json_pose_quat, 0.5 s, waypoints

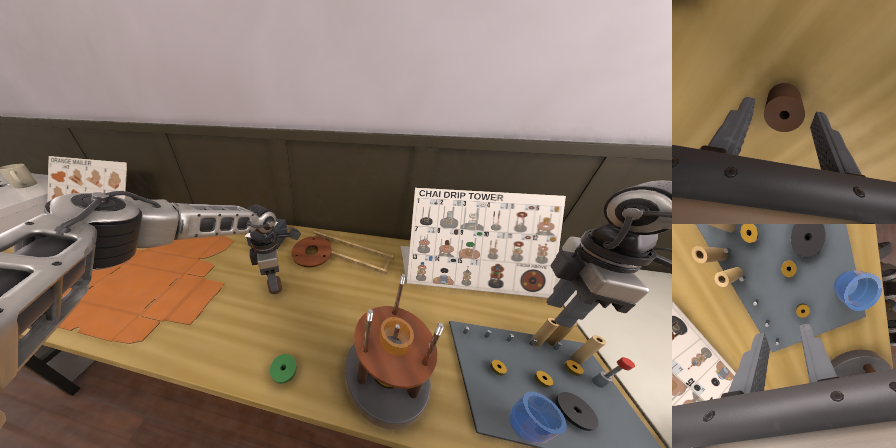R 460 -320 202, 0 -1 -100, -98 18 0, 33. L 548 303 49, 0 0 -100, -87 -50 0, 58. Base. Camera 127 19 549, 82 18 -54, 21 -98 0
{"right": {"position": [0.460, -0.320, 0.202], "rotation": [0.001, 0.641, -0.768, 0.002], "gripper": 0.033}, "left": {"position": [0.548, 0.303, 0.049], "rotation": [0.001, 0.865, -0.502, 0.002], "gripper": 0.058}, "base": [0.000, 0.000, 0.000]}

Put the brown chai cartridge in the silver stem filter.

{"left": {"position": [0.548, 0.303, 0.046], "rotation": [-0.003, 0.865, -0.502, -0.001], "gripper": 0.035}}
